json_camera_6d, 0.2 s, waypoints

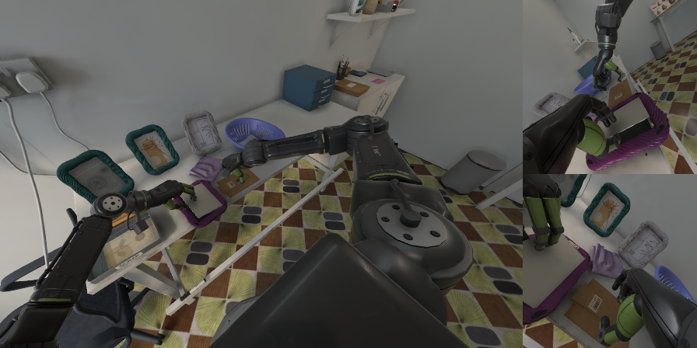R -117 14 706, -7 64 76, -72 -56 40, 34, tips 15 13 110, 15 80 111, 6 44 75, -10 40 66, -21 39 60. L -261 99 626, 26 45 85, -61 76 -21, 22, tips 15 -27 124, 24 -64 125, 6 -63 125, -10 -41 64, -22 -40 58. Base. Camera 576, 0 -68 -73
{"right": {"position": [-0.117, 0.014, 0.706], "rotation": [-0.686, 0.524, -0.505, -0.724, -0.560, 0.402], "gripper": 0.034, "thumb": [0.015, 0.013, 0.110], "index": [0.015, 0.080, 0.111], "middle": [0.006, 0.044, 0.075], "ring": [-0.010, 0.040, 0.066], "little": [-0.021, 0.039, 0.060]}, "left": {"position": [-0.261, 0.099, 0.626], "rotation": [0.745, 0.468, -0.474, -0.613, 0.762, -0.211], "gripper": 0.022, "thumb": [0.015, -0.027, 0.124], "index": [0.024, -0.064, 0.125], "middle": [0.006, -0.063, 0.125], "ring": [-0.010, -0.041, 0.064], "little": [-0.022, -0.040, 0.058]}, "base": [0.000, 0.000, 0.000]}

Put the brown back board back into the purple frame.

{"right": {"position": [-0.104, 0.013, 0.729], "rotation": [-0.753, 0.482, -0.449, -0.658, -0.568, 0.494], "gripper": 0.034, "thumb": [0.015, 0.013, 0.110], "index": [0.015, 0.080, 0.111], "middle": [0.006, 0.044, 0.074], "ring": [-0.010, 0.040, 0.066], "little": [-0.021, 0.038, 0.060]}, "left": {"position": [-0.265, 0.104, 0.624], "rotation": [0.745, 0.469, -0.475, -0.613, 0.762, -0.209], "gripper": 0.021, "thumb": [0.015, -0.028, 0.124], "index": [0.024, -0.064, 0.125], "middle": [0.006, -0.063, 0.125], "ring": [-0.010, -0.040, 0.065], "little": [-0.021, -0.039, 0.059]}, "base": [0.000, 0.000, 0.000]}
